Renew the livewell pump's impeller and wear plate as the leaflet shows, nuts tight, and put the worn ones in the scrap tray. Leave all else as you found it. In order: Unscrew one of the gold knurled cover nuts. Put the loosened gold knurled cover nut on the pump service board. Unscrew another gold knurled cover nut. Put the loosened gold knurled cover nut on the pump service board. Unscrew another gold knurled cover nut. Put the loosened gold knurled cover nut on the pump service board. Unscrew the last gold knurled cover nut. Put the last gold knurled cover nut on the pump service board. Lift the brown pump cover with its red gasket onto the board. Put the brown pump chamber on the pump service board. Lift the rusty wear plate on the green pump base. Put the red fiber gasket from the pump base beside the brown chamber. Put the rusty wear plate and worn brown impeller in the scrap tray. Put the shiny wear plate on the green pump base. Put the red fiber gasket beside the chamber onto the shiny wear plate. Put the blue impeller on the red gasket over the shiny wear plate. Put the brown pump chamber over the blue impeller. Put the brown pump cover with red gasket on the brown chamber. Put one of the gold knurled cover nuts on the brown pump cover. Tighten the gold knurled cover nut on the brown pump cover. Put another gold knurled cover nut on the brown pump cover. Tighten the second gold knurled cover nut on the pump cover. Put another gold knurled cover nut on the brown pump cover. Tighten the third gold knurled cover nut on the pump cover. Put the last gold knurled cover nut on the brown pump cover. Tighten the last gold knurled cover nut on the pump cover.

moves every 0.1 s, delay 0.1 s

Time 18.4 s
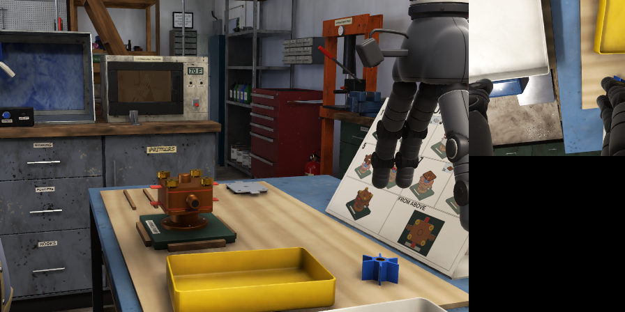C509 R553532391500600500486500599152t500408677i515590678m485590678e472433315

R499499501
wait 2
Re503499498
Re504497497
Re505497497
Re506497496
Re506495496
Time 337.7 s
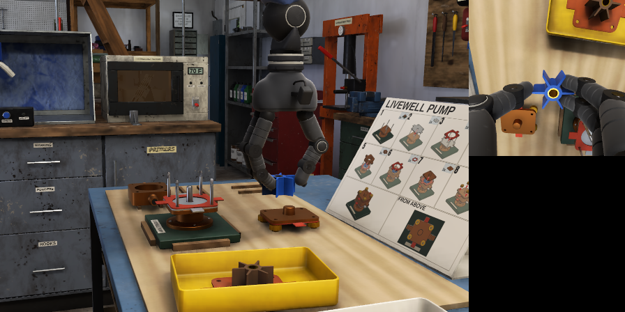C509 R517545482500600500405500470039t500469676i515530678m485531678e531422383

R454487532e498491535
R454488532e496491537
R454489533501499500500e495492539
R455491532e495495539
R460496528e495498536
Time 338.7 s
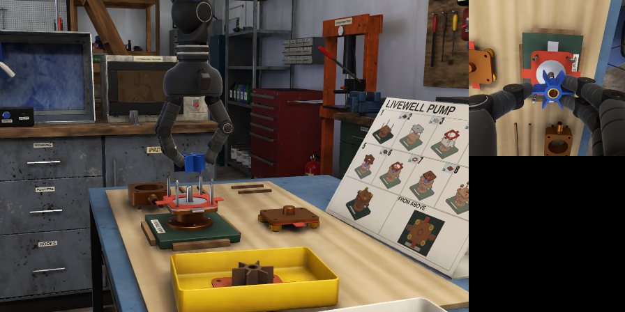C509 R481545506500600500405500469039t500469676i515530678m485531678e527421416

R498505501
R498503501
R498502500
R499501500
R499501500
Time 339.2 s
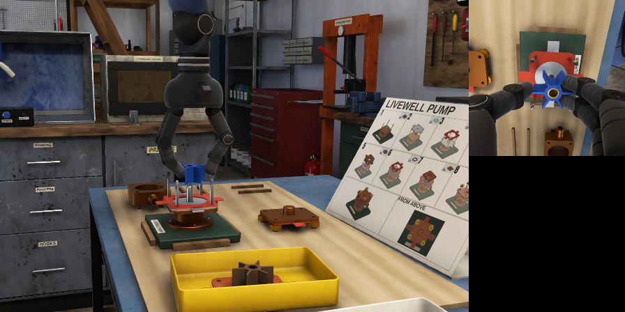C509 R480548506500600500405500469039t500469676i515530678m485531678e528422417

hold
hold
hold
R498499501
R498500501
R499501501
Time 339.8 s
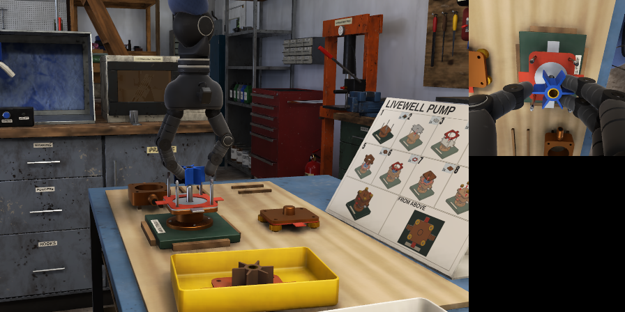C509 R480549506500600500405500469039t500469676i515529678m485531678e528423417

R499500501
hold
hold
R498500500
R498501500
R499502500
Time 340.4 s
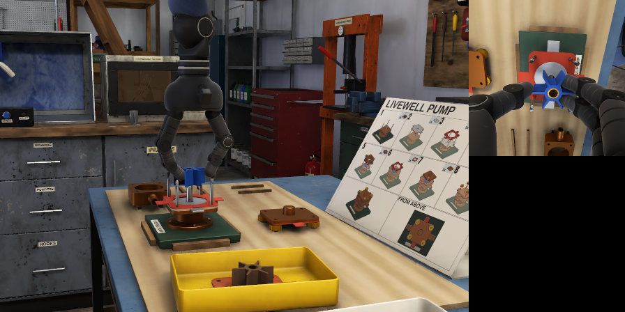C509 R480550506500600500405500469039t500469676i515530678m485531678e528423417

R499502500
R499502501
R499501501e500500500
hold
R498499500
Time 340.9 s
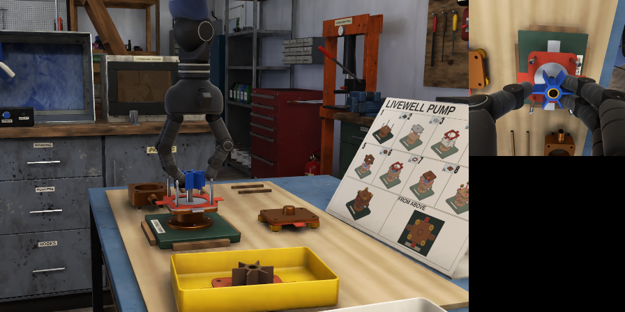C509 R480551506500600500405500469039t500469676i515530678m485531678e528423418

hold
hold
R499509500
R499518500
R499515501
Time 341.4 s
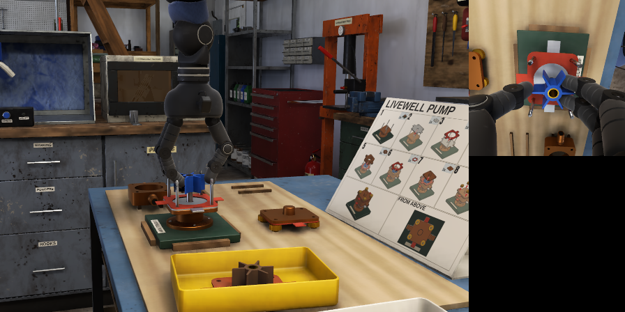C509 R480555506500600500405500469039t500468676i515529678m485531678e529426419

R499506501
R498501500
R498500500
hold
hold
